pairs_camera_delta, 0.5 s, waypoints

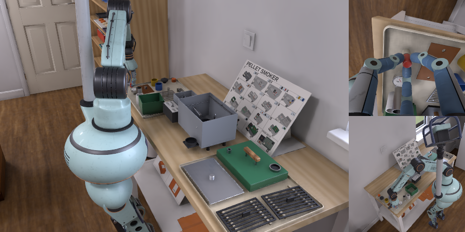R -253 -191 1823, 3 88 48, 99 -8 7, 15, tips 0 -14 147, 13 8 147, -15 9 147. Base. Camera 786, -1 -87 -50

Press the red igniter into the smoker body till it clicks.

position x=+0 y=+0 z=+0 rotation rx=+0.1 ry=+0.1 rz=+0.0 grip=-15 thumb thumb_x=+0 thumb_y=+17 thumb_z=-9 index index_x=-21 index_y=-12 index_z=-14 middle middle_x=+21 middle_y=-12 middle_z=-13 | base forward=+0 left=+0 turn_left=+0.0
